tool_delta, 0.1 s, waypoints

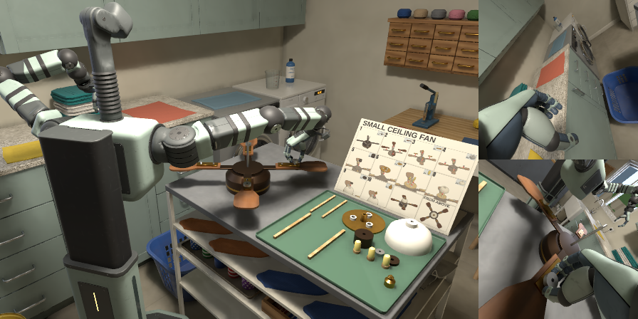R 210 590 1275, 0 100 0, -100 0 -6, 21, tips 12 20 105, 17 55 105, 3 52 106, -11 47 102. L -592 430 1465, 0 100 0, -12 0 -99, 48, tips 13 -9 104, 17 -70 106, 4 -70 105, -10 -71 103. Base. Camera 712, -1 42 91, 100 1 0

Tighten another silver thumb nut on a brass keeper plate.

R499500501500500564485t501505499i500496499m500497499r500499500 L500500500500501499501t500501500i501500499m500499501r500500500 B500500500
